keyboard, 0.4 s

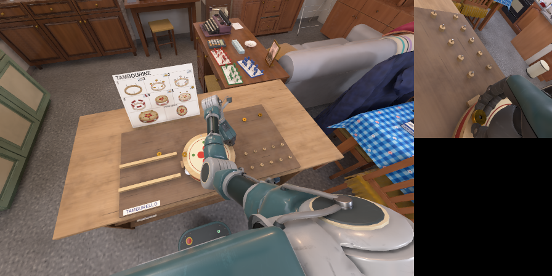R 103 686 420, 0 100 0, 70 1 -72, 17, tips 15 30 124, 23 62 125, 6 61 124, -10 43 56, -22 42 51. Base. Camera 763, 0 84 54, 100 0 0

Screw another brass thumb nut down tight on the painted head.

> r1 w1 q4 z3 thumb -4 -18 5 index 2 11 3 middle 1 7 2
